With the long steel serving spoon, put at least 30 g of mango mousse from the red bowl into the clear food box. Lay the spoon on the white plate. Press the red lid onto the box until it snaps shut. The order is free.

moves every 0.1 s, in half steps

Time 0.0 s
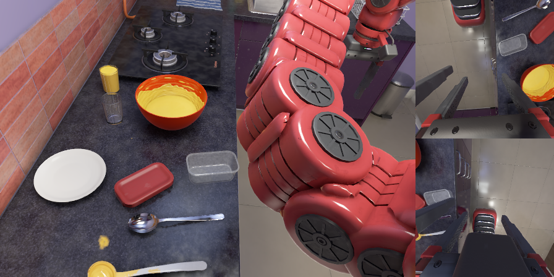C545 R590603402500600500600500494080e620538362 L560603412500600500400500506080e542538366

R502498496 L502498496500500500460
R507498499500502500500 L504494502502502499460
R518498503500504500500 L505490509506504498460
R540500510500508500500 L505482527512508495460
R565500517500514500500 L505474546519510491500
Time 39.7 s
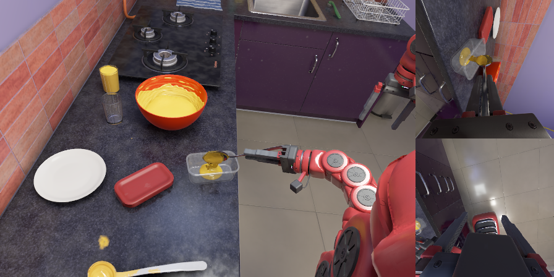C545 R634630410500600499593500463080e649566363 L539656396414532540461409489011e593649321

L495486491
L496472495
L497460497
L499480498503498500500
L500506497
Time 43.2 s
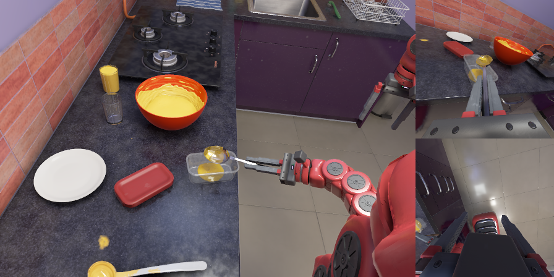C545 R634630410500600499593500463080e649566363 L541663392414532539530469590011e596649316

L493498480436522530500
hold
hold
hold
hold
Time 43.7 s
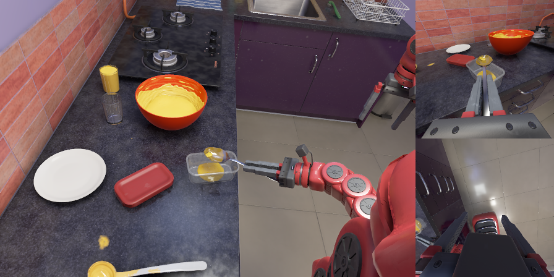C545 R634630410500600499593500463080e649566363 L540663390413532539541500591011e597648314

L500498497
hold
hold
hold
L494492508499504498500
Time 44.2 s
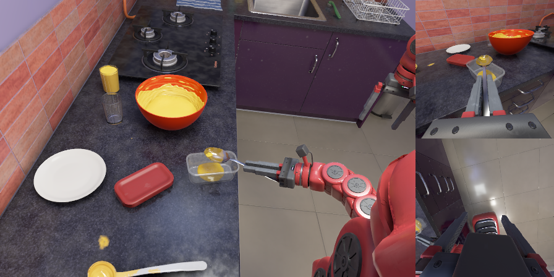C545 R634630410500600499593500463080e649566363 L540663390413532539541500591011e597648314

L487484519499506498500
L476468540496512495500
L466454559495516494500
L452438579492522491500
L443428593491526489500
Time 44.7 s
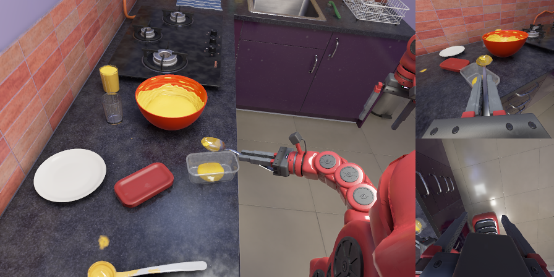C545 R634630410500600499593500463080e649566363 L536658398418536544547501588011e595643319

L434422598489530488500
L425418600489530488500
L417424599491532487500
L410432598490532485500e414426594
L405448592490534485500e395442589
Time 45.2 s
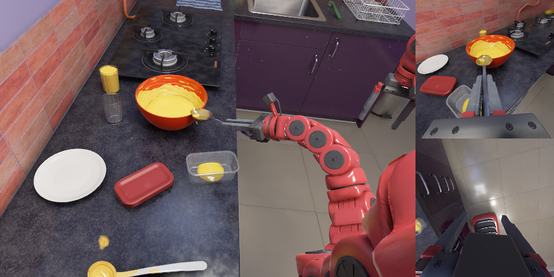C545 R634630410500600499593500463080e649566363 L522645417431548555563503577011e586628335

L401456587490534485500
L409470575491532487500e379444569
Re500498503 L417482560489528488500e386444552
L426484549491524487500e384440538
L433496545488522486500e377448536
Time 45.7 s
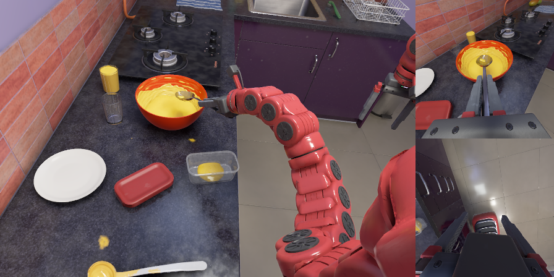C545 R633630410500600499593500463080e649566363 L505639432447557562577502564011e565617348

Re498500504 L436514543481520482500e361462542
L445532540475518477500e350472547
L455552537468514475500e341468555
L464572529463508474500
R500498497 L470582524465504475500
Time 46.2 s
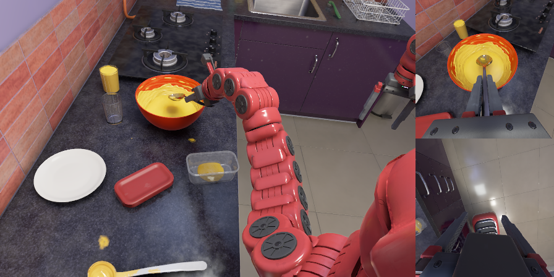C545 R633630410500600500593500463080e649566363 L495645441462573557583501555011e538610358

L472584517469500477500
L471578515478498484500
R502498496 L472564517492496491500
L473546521506496500500e462490515
L474526525519496510500e482506495
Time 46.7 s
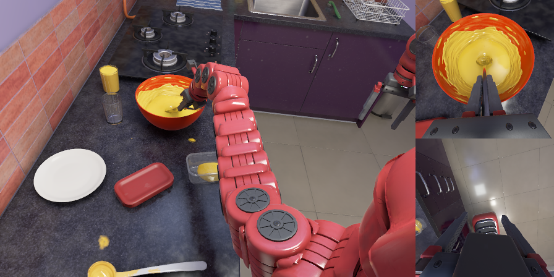C545 R633630410500600500593500463080e649566363 L490659447468582547583501555011e520604365

L477510525530498519500e493520480
L483490526537500524500e511540467
R500498497 L487476525542502527500e527564461
L494462521545502527500e548582461
R500498497 L495452515546502529500e564592460
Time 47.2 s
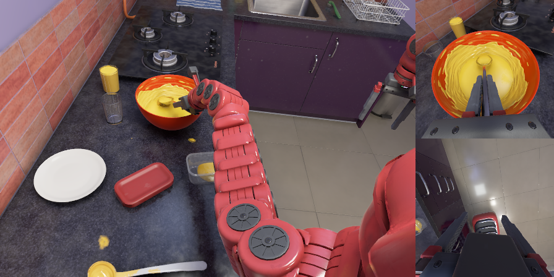C545 R633630410500600499593500463080e649566363 L486660452458567561583500556011e523612359

L501452502543500528500
L504452486545498530500
R503498497 L513456473542498530500
L518460463538498528500
L520466462531498523500
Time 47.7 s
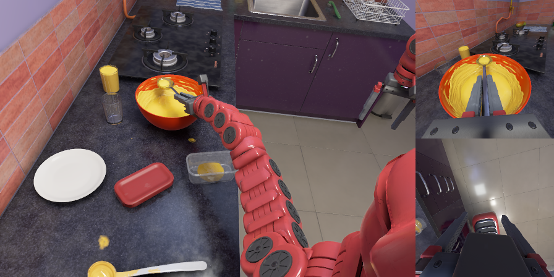C545 R633630410500600499593500463080e649566363 L487650451449535578584499555011e539628350

R500498497 L518474466524498519500
L516486476
hold
hold
hold
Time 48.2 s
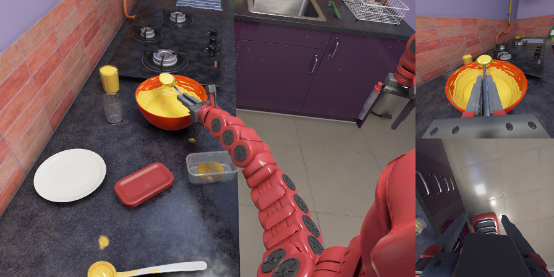C545 R633630410500600499593500463080e649566363 L489647447446523581583500556011e547634346

L502496496503500500500
hold
hold
L500496497501500502500
hold
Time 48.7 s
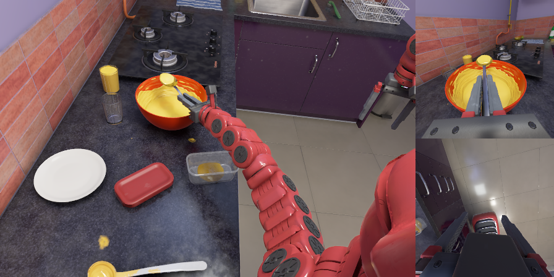C545 R633630410500600499593500463080e649566363 L489647447446522581583499556011e547635346

hold
hold
hold
hold
hold
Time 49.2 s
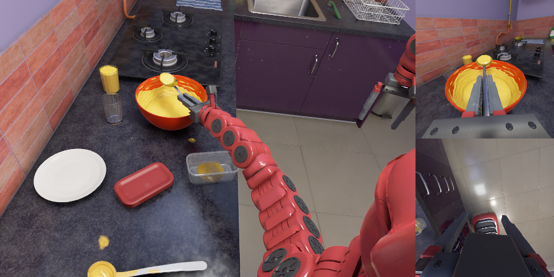C545 R633630410500600499593500463080e649566363 L489647447446522581583500556011e547635346

hold
hold
hold
hold
hold
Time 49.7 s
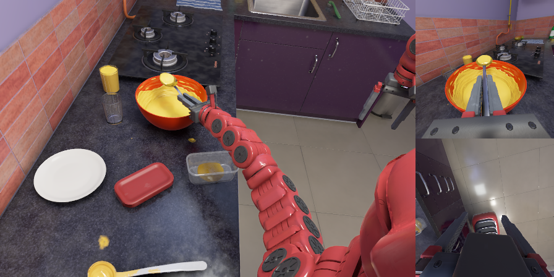C545 R633630410500600499593500463080e649566363 L489647447446522581583500556011e547635346

hold
L500494494
hold
hold
hold
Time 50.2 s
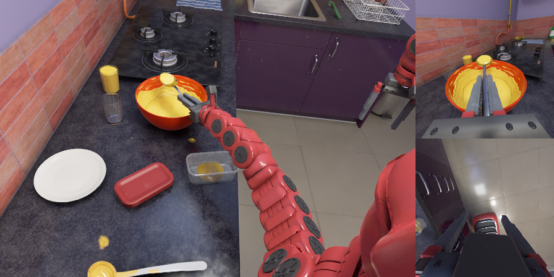C545 R633630410500600499593500463080e649566363 L489647447446522581583500556011e548635346

hold
L511496491500498500500
L522496483500494500500
L547496469499490498500
L568496453499482498500
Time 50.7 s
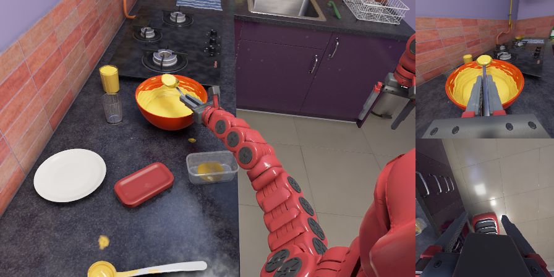C545 R633630410500600499593500463080e649566363 L492647445444522580582500557011e552635345

L589498435497476497500
L605498419497472497500
L610496407497468497500
L609498397497466497500
L606502391497466497500
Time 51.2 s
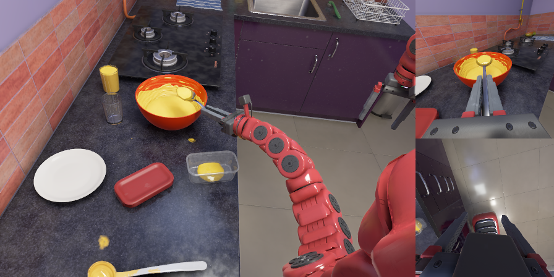C545 R633630410500600499593500463080e649566363 L511647431433526569572500570011e574639337

L601508388500466497500
L595520384500468497500
L587532381499468498500
L580544379497468497500
L573554380497470497500
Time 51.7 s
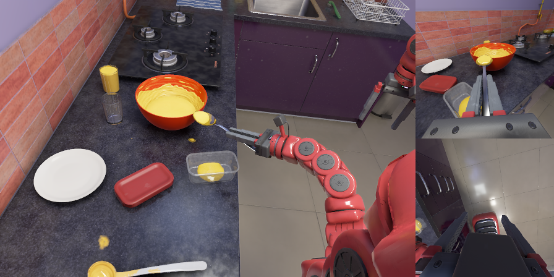C545 R633630410500600499593500463080e649566363 L529652410421529554556499583011e590643324

L566556387497472497500e548522442
L556552397497476497500
L541542416499480498500
L529528440499484498500
L515516463
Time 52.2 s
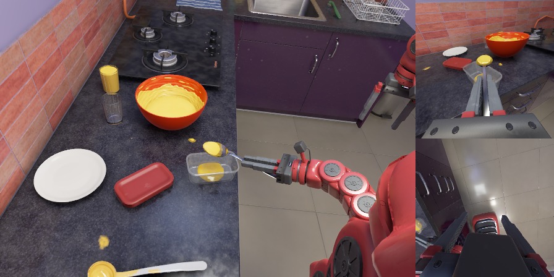C545 R634630410500600499593500463080e649566364 L539661393415531542544499590011e597647314

hold
hold
hold
hold
hold
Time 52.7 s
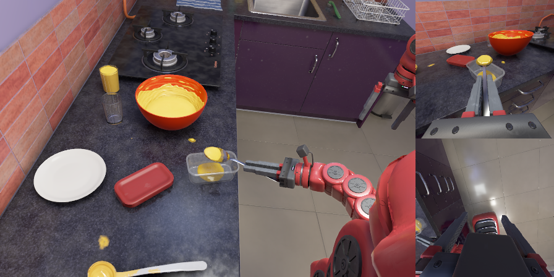C545 R633630410500600499593500463080e649566364 L540663390413531539541500591011e598647313

hold
L499500498
hold
hold
hold
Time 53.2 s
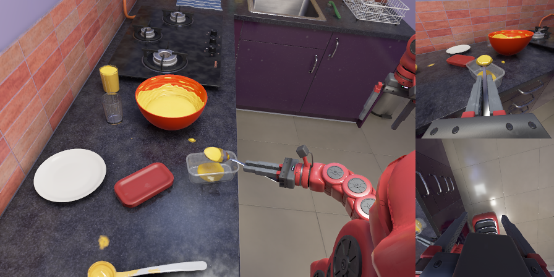C545 R633630410500600499593500463080e649566364 L540663390413531539541500591011e597648313

hold
L502498506522492492500
L503498513547484480500
L506496522580472464500
L507492529602464453500
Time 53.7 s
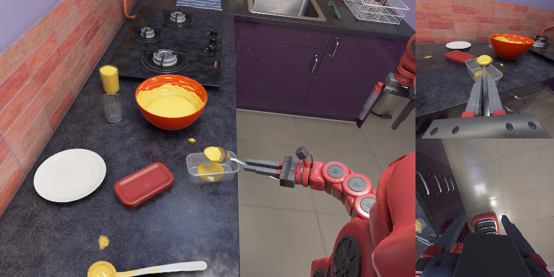C545 R633630410500600499593500463080e649566364 L541663392413531539534479592011e597648315

L505486530620458446500
L504482529627456442500
L499476520631454441500
L495472510634454441500
L492470499634454441500e495496507
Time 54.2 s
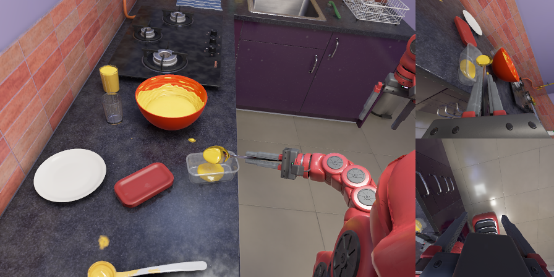C545 R633630410500600499593500463080e649566363 L541661396414532539495417556011e595648321

L489470491630454442500
L488472486617458448500
L487476485599464456500
L491482489567476470500
L493486492
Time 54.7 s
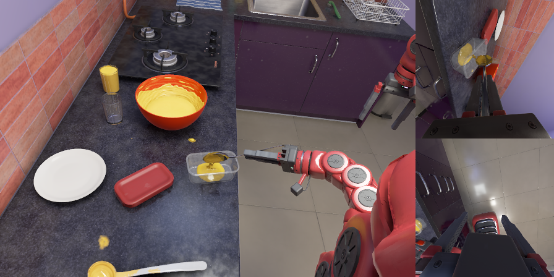C545 R634630410500600499593500463080e649566363 L539656395414531540456414473011e594648320

L496472495516494494500
L499462496
L500480497
L500506497
L499502498
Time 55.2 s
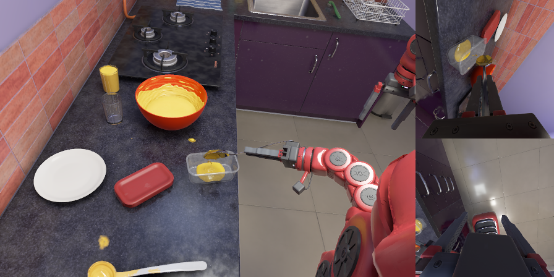C545 R633630410500600499593500463080e649566363 L539652395414531540455418466011e594647320

L499484498
L499492498
L499512498
L497504497
L497484497
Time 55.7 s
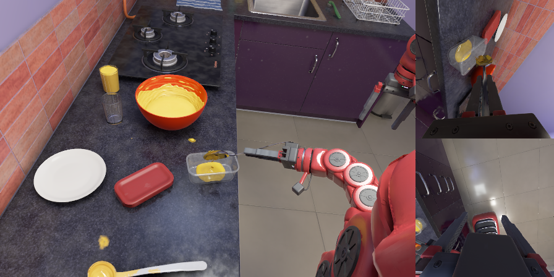C545 R634630410500600499593500463080e649566363 L539653395414531540455418466011e594648320

L499492498
L500510497
L500504497
L500484497
L499492498
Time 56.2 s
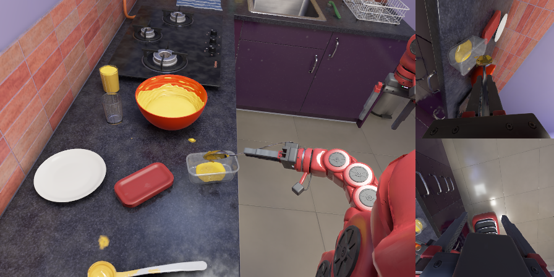C545 R633630410500600499593500463080e649566363 L539653395414531540455418466011e594647320

L499510498
L499504498
L499484498
L500492497
L499510496
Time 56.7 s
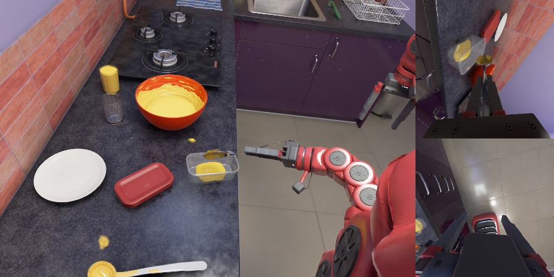C545 R633630410500600499593500463080e649566363 L539652395414531540455418466011e594647321

L499504496e504498499
L499484498e508490503
L499492498
L499510498
L499504498
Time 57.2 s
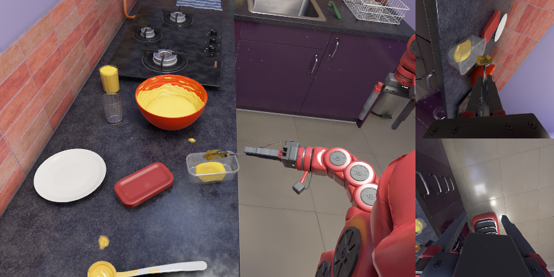C545 R634630410500600499593500463080e649566363 L539653395414531540455418466011e595647320

L499484498
L499490498
L500514497
L500524497
L499520498
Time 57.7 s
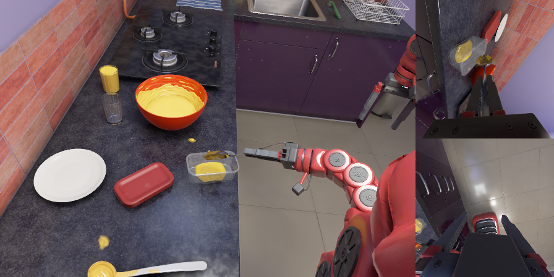C545 R633630410500600499593500463080e649566363 L539654394413531540455418466011e594648320

L499508498
hold
hold
hold
hold
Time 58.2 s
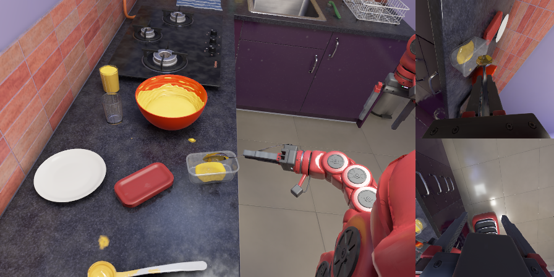C545 R633630410500600499593500463080e649566363 L539655395414531540455418466011e594648320

hold
hold
hold
hold
hold
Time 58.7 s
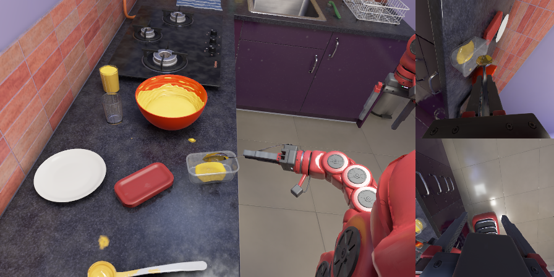C545 R633630410500600499593500463080e649566363 L539655395414531540455418466011e594648320

L499474498
L499458498
L499476498
L499506496
L497504497
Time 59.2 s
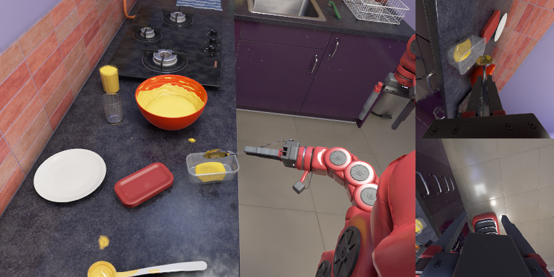C545 R633630410500600499593500463080e649566363 L539652395414531540455418466011e594647320

L497484497
L499492498
L500512497
L500504497
L500482497
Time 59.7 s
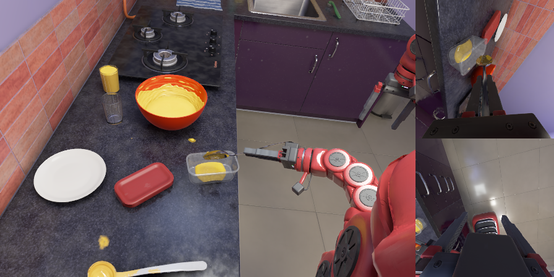C545 R634630410500600499593500463080e649566363 L539653395413531540455418466011e594648320

L499490498
L499516498
L499528498
L499522498496502501500
L503514503477508510500
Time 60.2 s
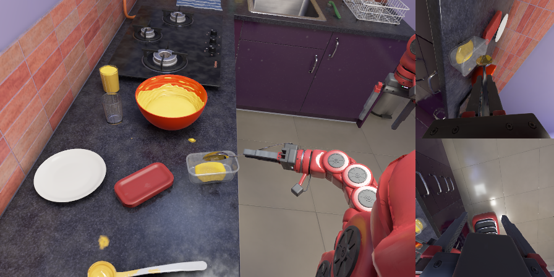C545 R633630410500600499593500463080e649566363 L539655395414531540455417466011e593649320

L505512506450518522500e508494506
L511516509420528536500
L512520511395538547500
L511522509380544554500
L510524502373546558500
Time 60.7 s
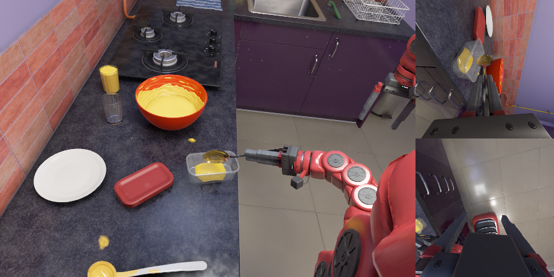C545 R633630410500600499593500463080e649566363 L540658396413531539470405510011e595648321

L505524490369548559500
L501520480369548559500
L496516471369548559500e509500474
L494512466373546558500
L492506467386540552500
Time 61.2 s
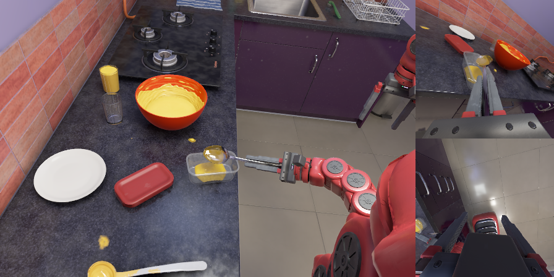C545 R633630410500600499593500463080e649566363 L541663393414531539522454586011e596648317

L492500473405534543500
L494498481436522530500
hold
hold
hold
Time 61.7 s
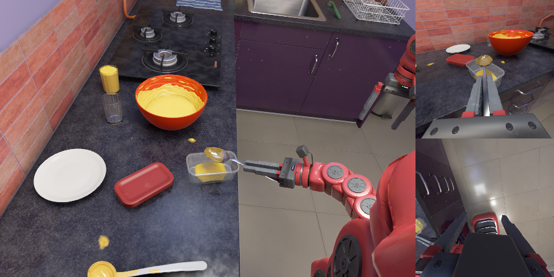C545 R633630410500600499593500463080e649566364 L540663390413531539541499591011e597648314

hold
hold
hold
hold
L489498502500502500500
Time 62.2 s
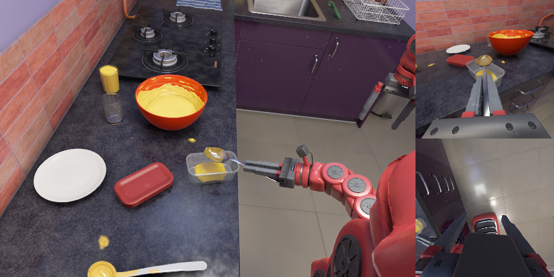C545 R633630410500600499593500463080e649566364 L540663390413531539541500591011e597648314

L475496508
L449496521500504500500
L426496533500506500500
L399496543499508498500
L382492548499512498500
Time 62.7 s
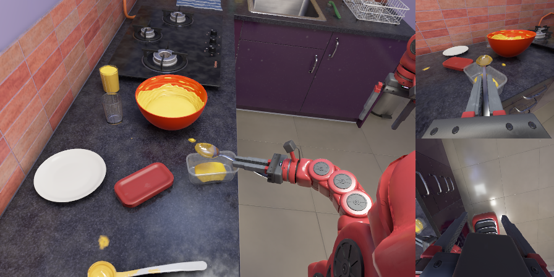C545 R634630410500600499593500463080e649566364 L531663395415532541543500590011e592648317

L367492545499512498500e434494540
L360490540502512499500
L356490533502512499500
L357490525500512497500
L353490514499512498500
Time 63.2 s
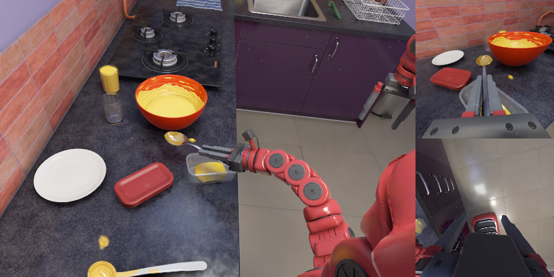C545 R633630410500600499593500463080e649566363 L505662403418534547550500587011e579647325

L351490506499512498500
L351490497499512498500e421472535
L352488492502510499500
L351490482502510499500e405484525
L353492472502510499500e386514510
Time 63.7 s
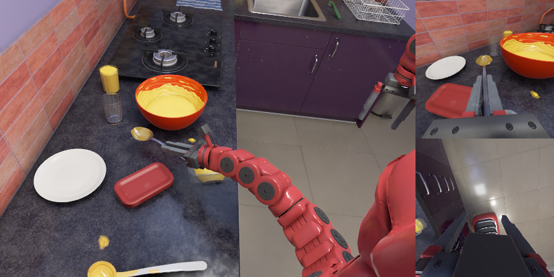C545 R633630410500600499593500463080e649566363 L480662404422536551555501583011e564643331

L358498465500510500500e366548487
L368502462500510500500e352564465
L374506459500510500500e341564446
L376512452500510500500e333554428
L375520442500510500500e332540411
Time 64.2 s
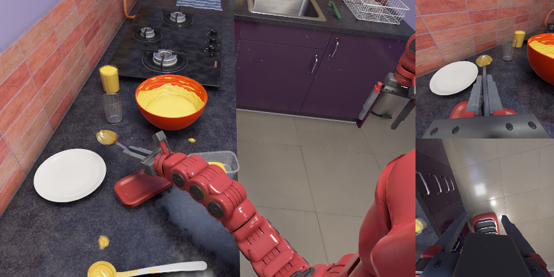C545 R633630410500600499593500463080e649566363 L451663397426536557561501579011e536653325

L377528435500510497500e335524400
L383532430500510497500e347506392
L391538428499510496500e361490393
L407542433e389480406
L426542443500504497500e417478429
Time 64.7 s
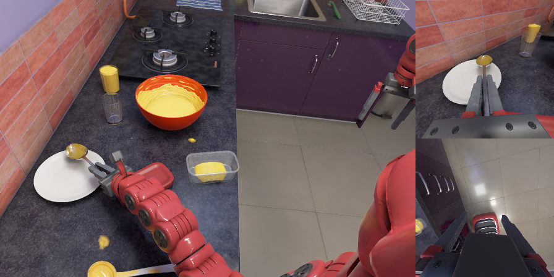C545 R633630410500600499593500463080e649566363 L429671385431538561567501575011e507655305

L449538460e449484454
L471536473e472492474
L487530485
L496520493
L500510497
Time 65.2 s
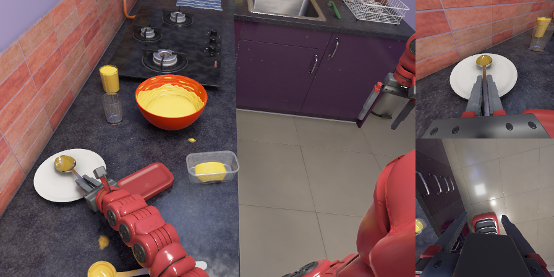C545 R633630410500600499593500463080e649566364 L422678380432538562567500574011e501653299

hold
hold
hold
hold
hold
